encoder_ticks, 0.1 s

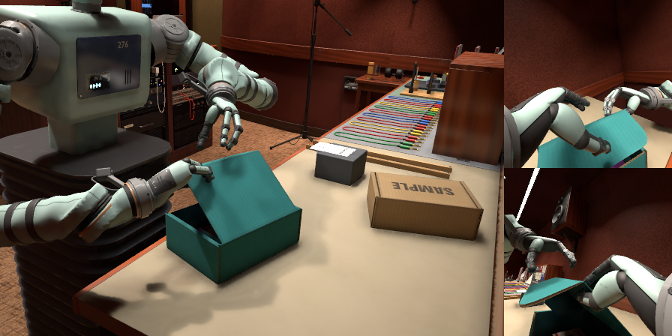R joints 12 31 -8 108 130 -50 -24, 447 -121 980, 6 93 -36, 67 23 70, 4, tips 10 27 103, 15 43 104, 3 44 106. L joints 55 40 -52 130 45 -69 104, 419 -50 1020, 5 -65 -76, -92 27 -30, 69, tips 13 1 104, 18 -81 107, 3 -80 105. Torso joints 254. Base. Camera 872 -694 1278, -46 81 -36, 86 50 4
2185,2406,1959,3275,3531,1482,1780,4,10,27,103,15,43,104,3,44,106,2675,2504,1459,3522,2563,1265,3231,69,13,1,104,18,-81,107,3,-80,105,254,0,0,2048

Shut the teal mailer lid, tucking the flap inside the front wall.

2187,2410,1957,3275,3529,1480,1783,0,14,52,92,16,28,97,4,35,101,2692,2497,1457,3479,2584,1288,3210,70,13,1,105,18,-82,105,3,-80,105,254,0,0,2048
